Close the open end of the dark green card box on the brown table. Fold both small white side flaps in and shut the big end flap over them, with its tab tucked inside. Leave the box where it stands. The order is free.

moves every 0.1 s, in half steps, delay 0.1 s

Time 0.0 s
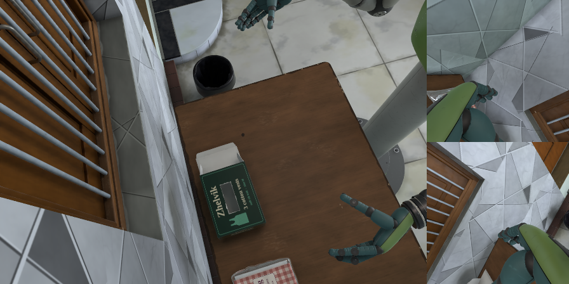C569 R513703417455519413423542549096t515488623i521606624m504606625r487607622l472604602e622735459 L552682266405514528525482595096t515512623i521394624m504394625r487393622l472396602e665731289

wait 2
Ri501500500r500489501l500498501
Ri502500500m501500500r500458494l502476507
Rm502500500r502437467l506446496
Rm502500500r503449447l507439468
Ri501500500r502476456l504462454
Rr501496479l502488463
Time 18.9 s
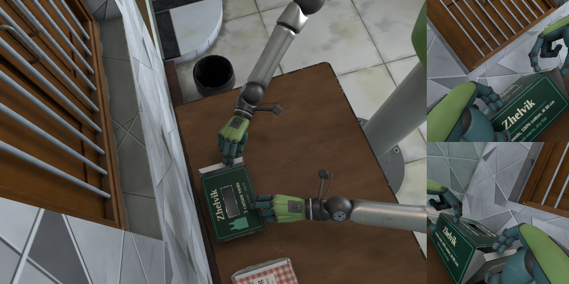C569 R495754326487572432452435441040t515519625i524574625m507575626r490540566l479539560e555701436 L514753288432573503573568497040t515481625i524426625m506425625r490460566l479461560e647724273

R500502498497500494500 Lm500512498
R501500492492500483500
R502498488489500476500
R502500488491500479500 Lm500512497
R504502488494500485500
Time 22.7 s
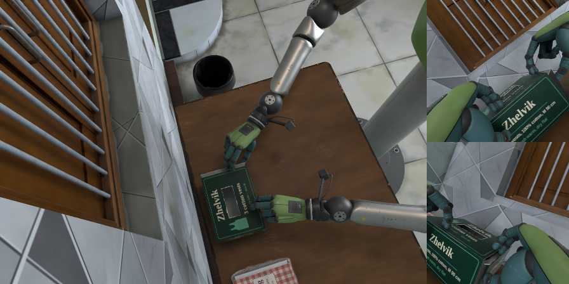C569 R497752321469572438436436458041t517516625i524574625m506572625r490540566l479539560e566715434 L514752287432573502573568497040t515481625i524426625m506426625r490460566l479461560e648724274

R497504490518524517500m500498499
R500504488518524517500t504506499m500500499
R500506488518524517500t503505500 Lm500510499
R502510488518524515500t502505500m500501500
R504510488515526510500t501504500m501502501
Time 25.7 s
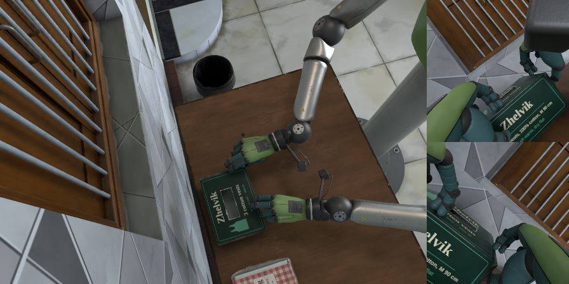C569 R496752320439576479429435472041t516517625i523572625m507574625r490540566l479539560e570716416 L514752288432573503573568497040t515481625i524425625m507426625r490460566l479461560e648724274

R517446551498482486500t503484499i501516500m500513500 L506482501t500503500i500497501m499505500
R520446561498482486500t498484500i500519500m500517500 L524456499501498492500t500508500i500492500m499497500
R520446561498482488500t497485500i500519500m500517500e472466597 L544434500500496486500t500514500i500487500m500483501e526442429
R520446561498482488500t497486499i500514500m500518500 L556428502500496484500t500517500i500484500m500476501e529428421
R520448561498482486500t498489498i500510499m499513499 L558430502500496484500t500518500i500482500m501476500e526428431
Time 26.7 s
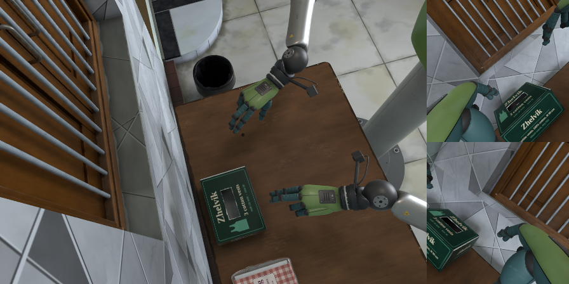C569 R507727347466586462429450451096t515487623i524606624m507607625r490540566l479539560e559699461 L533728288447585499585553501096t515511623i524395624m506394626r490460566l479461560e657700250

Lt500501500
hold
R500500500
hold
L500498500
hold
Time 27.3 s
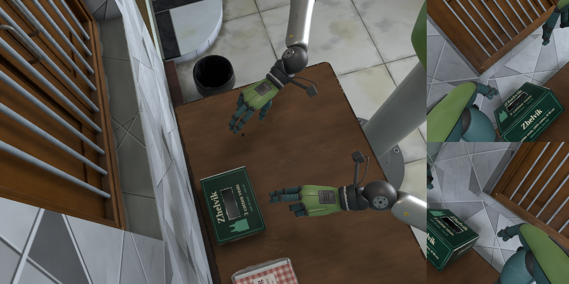C569 R507727347466586462429450451096t515487623i524606624m507606626r490540566l479539560e559699461 L533728288447585500585553501096t515512623i524394624m506394626r490460566l479461560e657700250

hold
hold
hold
hold
hold
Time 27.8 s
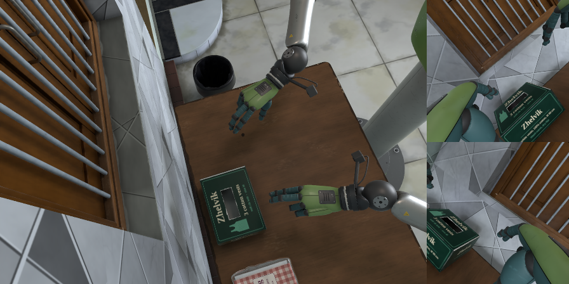C569 R507727347466586462428450451096t515487623i524606624m507606626r490540566l479539560e559699461 L533728288447585500585553501096t515512623i524394624m506394626r490460566l479461560e656700250

hold
hold
hold
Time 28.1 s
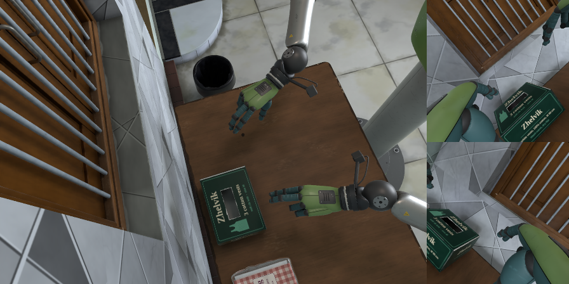C569 R507727347466586462428450451096t515487623i524606624m507606626r490540566l479539560e559699461 L533728288447585499585553501096t515512623i524394624m506394626r490460566l479461560e656700250

hold
hold
hold
hold
hold
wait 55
done
